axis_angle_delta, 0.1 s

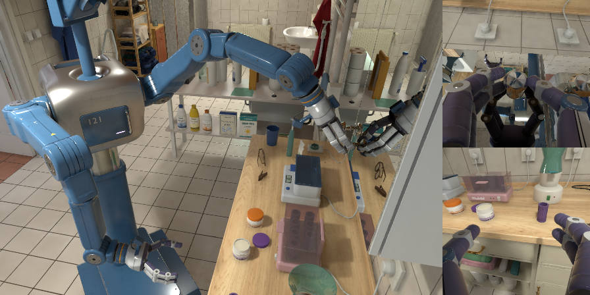R 564 40 916, 53 82 -21, 84 -55 0, 102, tips 0 -60 145, 12 59 146, -12 59 146. L 755 479 1295, 46 45 -77, -71 71 -1, 29, tips 0 24 146, 12 -23 147, -12 -22 147. Camera 1185 -177 1733, -72 45 -54, 54 84 -1

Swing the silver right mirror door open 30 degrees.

right position: 0.0 0.0 0.0; thumb: 0.0 -0.1 0.0; index: 0.0 -0.1 0.0; middle: 0.0 0.1 0.1
left position: 0.0 0.0 -0.1; gripper: 1.3; thumb: 0.0 -1.3 -0.6; index: 0.0 0.8 -0.4; middle: 0.0 0.8 -0.4
